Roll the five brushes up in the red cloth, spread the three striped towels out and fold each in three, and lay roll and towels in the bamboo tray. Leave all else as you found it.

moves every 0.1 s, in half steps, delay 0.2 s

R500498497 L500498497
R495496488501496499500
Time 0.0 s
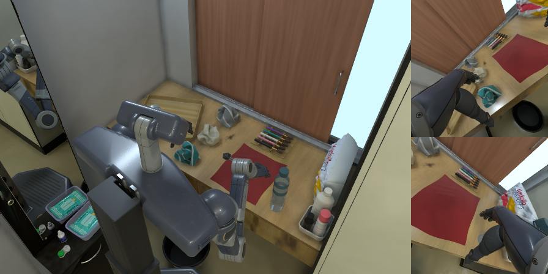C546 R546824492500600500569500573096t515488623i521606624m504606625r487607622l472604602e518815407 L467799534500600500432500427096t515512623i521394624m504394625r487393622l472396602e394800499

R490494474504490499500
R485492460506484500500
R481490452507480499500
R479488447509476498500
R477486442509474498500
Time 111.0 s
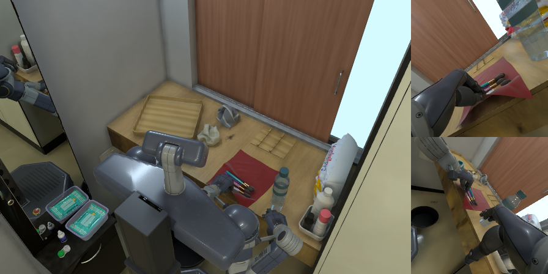C546 R556828434498598520489479597096t515488623i521606624m504606625r487607622l472604602e520841378 L521848499527589537447546429000t514456625i522450626m503449625r488453622l472451609e434820513

L503494506493504504500
L506486513487506509500
L509482516485504511500
L512484516485502511500
L512486516487502512500
L512486516487500512500
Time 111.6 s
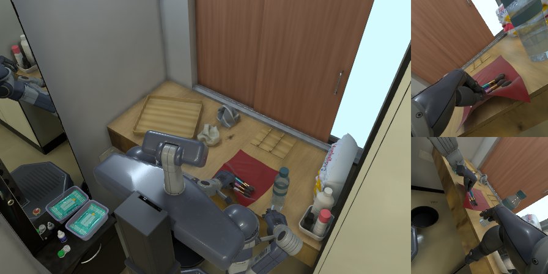C546 R556828434498598520489479597096t515488623i521606624m504606625r487607622l472604602e520841378 L524845502521594526441534426000t513456625i522449626m503449625r488453622l472451609e433819514

L513486518485500511500e518488511
L515488519485500511500
L514490522485500511500
L514494522484500512500
L516496521482500513500
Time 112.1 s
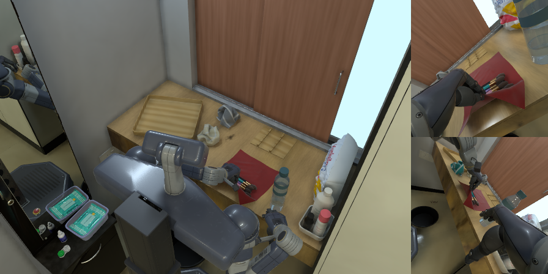C546 R556828434498598520489479597096t515488623i521606624m504606625r487607622l472604602e520841378 L527843507510599512438516423000t513456625i522449626m503449625r488453622l472451609e438816517

L517498522484500515500
L516498523484500515500t505470486
L514500522482500513500
L514504522482500513500
L516506521482500513500e526478511
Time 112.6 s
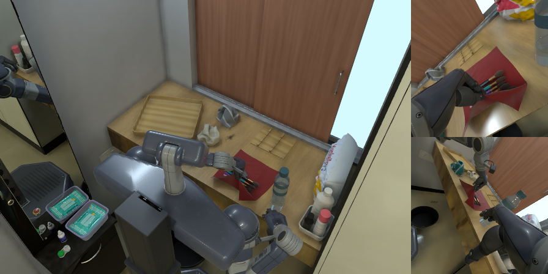C546 R556828434498598520489479597096t515488623i521606624m504606625r487607622l472604602e520841378 L532842513497600495437494422000t513456625i522449626m503449625r488453622l472451609e445812519

L516508521482500513500
L514508522485500513500
L513510520484500512500
L512512516484500512500
L508508509491500508500
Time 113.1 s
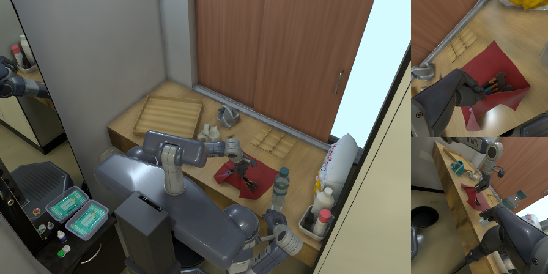C546 R556828434498598520489479597096t515488623i521606624m504606625r487607622l472604602e520841378 L536845518483596479439473425000t513456625i522449626m503449626r488453622l472451609e452807521

L501502501497500503500
L497500500
hold
hold
hold
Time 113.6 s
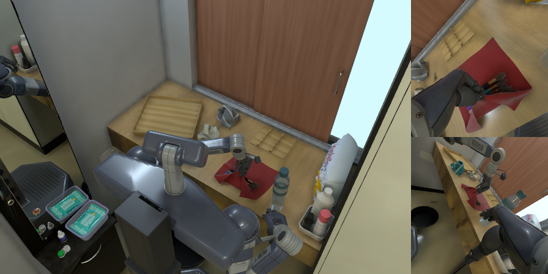C546 R556828434498598520489479597096t515488623i521606624m504606625r487607622l472604602e520841378 L537846519480594474440467427000t513456625i522449626m503449626r488453622l472451609e455806521

hold
hold
L505508512493502507500
L513518523484502515500
L519518526479502519500
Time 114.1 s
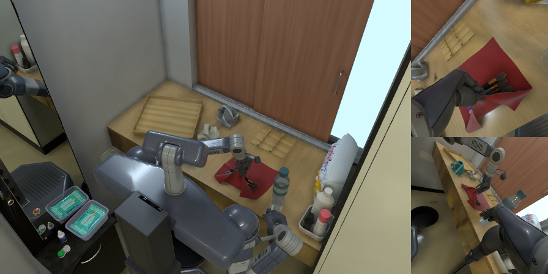C546 R556828434498598521489479597096t515488623i521606624m504606625r487607622l472604602e520841378 L537847520478593472441464428000t513456625i522449626m503449626r488453622l472451609e456806521

L520516525481502517500
L519516524479500516500
L514516522479500516500
L514516522482500516500
L514516522485498513500
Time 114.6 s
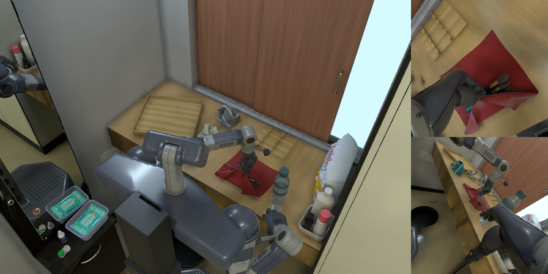C546 R556828434498598520489479597096t515488623i521606624m504606625r487607622l472604602e520841378 L542852527462581455448441438000t513456625i522449626m503449626r488453622l472451609e470799518

L513516520487498512500
L508512515488500511500
L501504504493500507500
hold
L496500501
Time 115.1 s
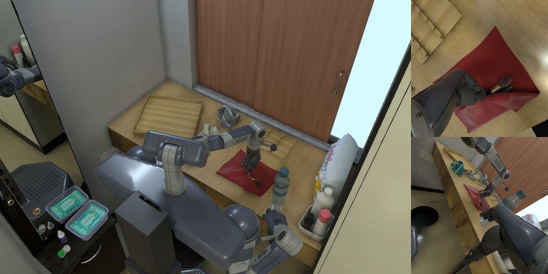C546 R556828434498598520489479597096t515488623i521606624m504606625r487607622l472604602e520841378 L545855530454569445456428447000t513456625i522449626m503449626r488453622l472451609e488789509

L496500501501500499500
hold
hold
hold
hold
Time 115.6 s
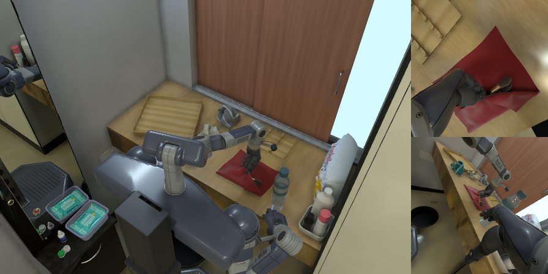C546 R556828434498598520489479597096t515488623i521606624m504606625r487607622l472604602e520841378 L545855530454570445455428447000t513455625i522449626m503449626r488453622l472451609e488789509

L494498500
L493498498
hold
hold
hold
hold
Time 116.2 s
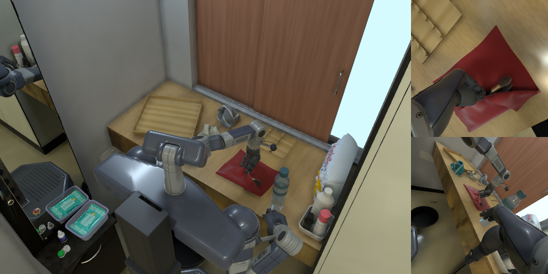C546 R556828434498598520489479597096t515488623i521606624m504606625r487607622l472604602e520841378 L544855531454570445455428446000t513455625i522449626m503449626r488453622l472451609e487789510

L497496500t505478491i497514494m502506497r500499500l500499500
L497492500504500496500t503498498i498499499m501496499r499490500l499491500
L499490499509500492500t502503499i499499499m501499499r500494500l501495500
L496490501510500491500t502513499i500491499m501491499r500489500l500489500
L499490501512500489500t503509500i500496499m501497500r500497500l501496500
L501490504515500487500t502514500i500488499m500489500r500492499l500490500e463510522
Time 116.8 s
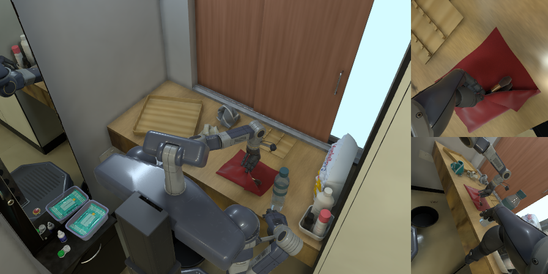C546 R556828434498598521489479597096t515488623i521606624m504606625r487607622l472604602e520841378 L545854531456573448454431444000t513456624i521447626m503445625r487446622l472445609e483792513

L503488506516500485500i500491500m500492500r500491500
L503482506518500484500l501493500
L501476501519500483500m500496501r500494500l500494500
L496478493521500484500t499503501i500497501m500496501r500495500l500494500
L491480484521500484500m500497500
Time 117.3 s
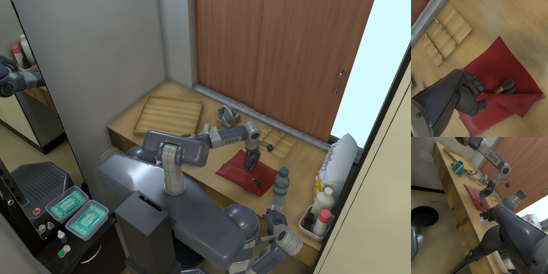C546 R556828434498598520489479597096t515488623i521606624m504606625r487607622l472604602e520841378 L546851533467586461445449434024t516473624i521434625m504434625r487434622l473434609e470796520

L493482480519500483500i500498500r500498500
L493482480519500483500t500501500
L490482480518500484500
L490482480518500484500
L493484480521500484500e471510504
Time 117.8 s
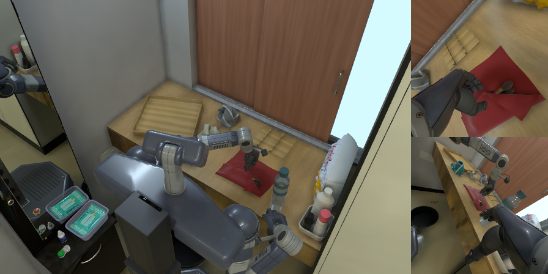C546 R556828434498598520489479597096t515488623i521606624m504606625r487607622l472604602e520841378 L545846529483596479438473426030t515475625i521431625m504431625r487430622l472428609e459802522

L494484481519500485500
L495490488510500491500
L496498496
hold
hold
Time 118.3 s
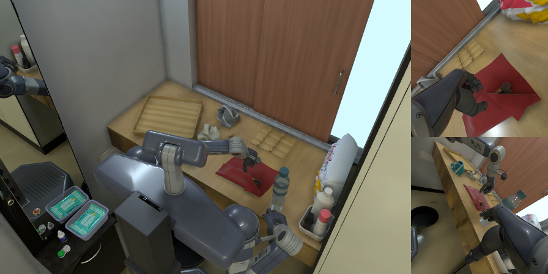C546 R556828434498598521489479597096t515488623i521606624m504606625r487607622l472604602e520841378 L544842526495600493436491423030t515476625i521431625m504431625r487430622l472428609e453804522

hold
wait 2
L500498500
hold
hold
L499498499
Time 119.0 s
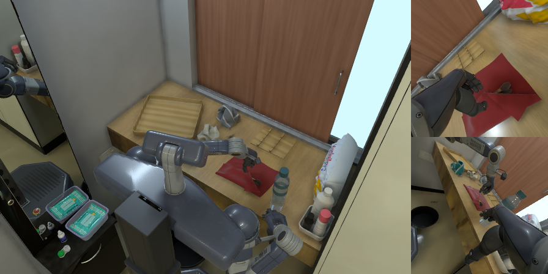C546 R556828434498598520489479597096t515488623i521606624m504606625r487607622l472604602e520841378 L544842526494600493436491423030t515476625i521431625m504431625r487430622l472428609e454804522

hold
L496500493504504496500t500503500i500497500m500497500r500497500l500497500
L491504481511510488500
L486508475515512484500
L486510472515514481500
L487510474515514481500
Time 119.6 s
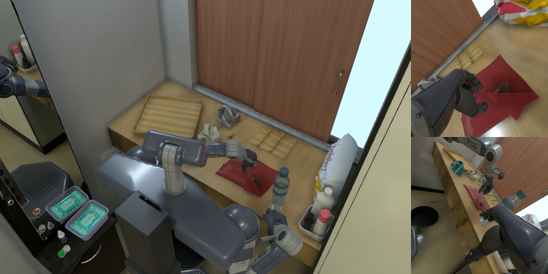C546 R556828434498598520489479597096t515488623i521606624m504606625r487607622l472604602e520841378 L543843523502600500432501427035t515478625i521428625m504428625r487427622l472426609e448808521

L487510474516514482500e457524488
L486510472516514482500
L486510472515514481500
L487510474515514481500
L487510474515514481500
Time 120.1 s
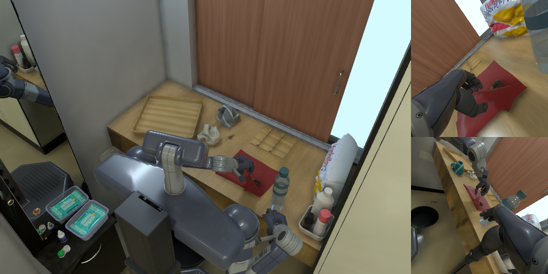C546 R556828434498598520489479597096t515488623i521606624m504606625r487607622l472604602e520841378 L541846517520597514425525439036t515479625i521428625m504428625r487427622l472426609e435816517

L487512477515514481500
L488516478515514481500e453520472
L492522483512510486500
L499528490
L503526494500502500500
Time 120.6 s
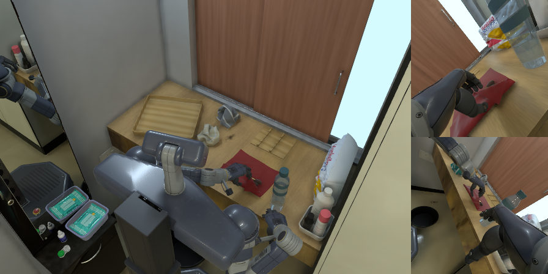C546 R556828434498598520489479597096t515488623i521606624m504606625r487607622l472604602e520841378 L539850511538589524424545453036t515479625i521428625m504428625r487427622l472426609e423822509

L503518497
L503510500500500500500
L501508501
L503506497
L507502493
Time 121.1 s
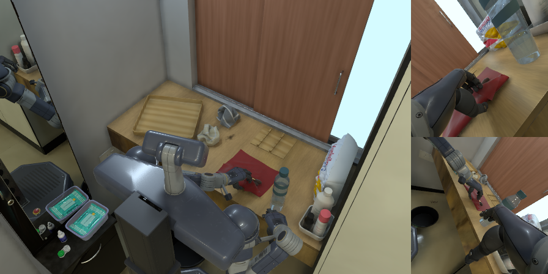C546 R556828434498598520489479597096t515488623i521606624m504606625r487607622l472604602e520841378 L540855511539589523424545454036t515479625i521428625m504428625r487427622l472426609e423824507

L510500491
L510500491t501501500
L510500491
L513500491
L513500491
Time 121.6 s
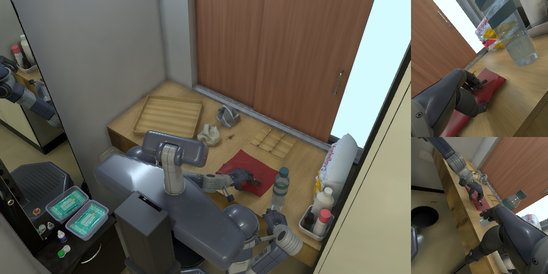C546 R556828434498598520489479597096t515488623i521606624m504606625r487607622l472604602e520841378 L542855509539589523424545454035t514478624i521428625m504428625r487427622l472426609e426826506

L510500491t501502500
L507498493
L504494496t502502500
L501492499
L500490500t500499500
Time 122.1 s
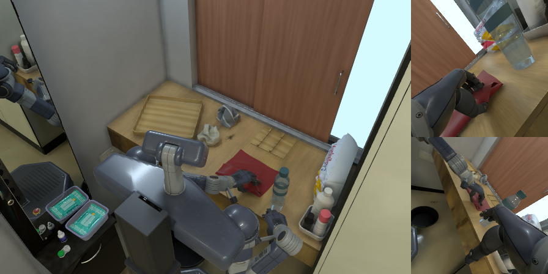C546 R556828434498598520489479597096t515488623i521606624m504606625r487607622l472604602e520841378 L545855507538589523423545454037t515479624i521428625m504428625r487427622l472426609e430826506

L499492499t499499500
hold
hold
hold
L500502494500508500500
L502506490500516500500
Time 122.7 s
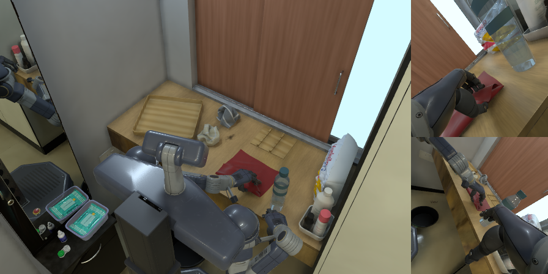C546 R556828434498598520489479597096t515488623i521606624m504606625r487607622l472604602e520841378 L546854507539589523424545454036t515479624i521428625m504428625r487427622l472426609e430826506

L502506487499518501500
L502506487499516501500t500497500i500502500m500502500r500502500l500502500
L503504492500510500500t500495500m500501500r500506500l500505500
L506502495t500498500i500503500m500503500r500503500l500502500
L504498496t500497500m500501500r500505500l500505500e510494508
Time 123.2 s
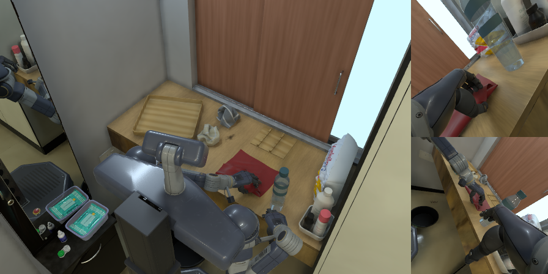C546 R556828434498598520489479597096t515488623i521606624m504606625r487607622l472604602e520841378 L547856504541590518418544464032t515476624i521429625m504429625r487429622l472428609e429823510

L503494497t501489498i500506499m500504499r500504500e510492508
L503492497500500500500t501481495i500510498m500505499l500504500e507496505
L501492499t502481494i499511497m500506498r500503500l500503500
L501492499t501486496i499508498m500506499r500503500l500504500
L501494499i500505499m500505499r500503500
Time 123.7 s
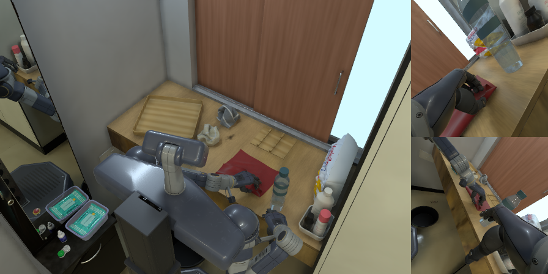C546 R556828434498598520489479597096t515488623i521606624m504606625r487607622l472604602e520841378 L548854504541590517418544465007t516459620i521440623m504435624r487435622l472433610e430822511

L501494499i500503500r500503500l500503500
L501494499t500496499i500505499m500503500r500504500l500503500
L501494499t500495498i500506499m500503500r500504500l500504500
L500496500m500503500
L500498500t500494498i500507498m500503500r500503500l501503500
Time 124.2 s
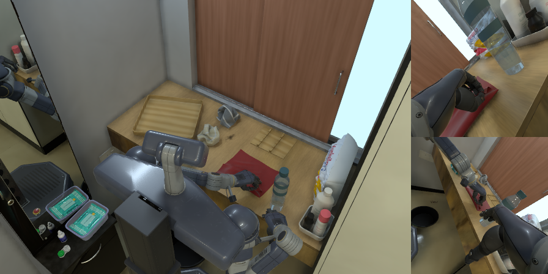C546 R556828434498598520489479597096t515488623i521606624m504606625r487607622l472604602e520841378 L549853504541590517418544465000t517455620i521443624m504441623r487441622l472438610e431821512

Lt500493498m500503500
Li499507498r500502500l500502500
Lt501492497i499508497m500502499r500502500l500502500
Li499509497m500503499r500502500l500502500
Lt501491496r500502500l500502500
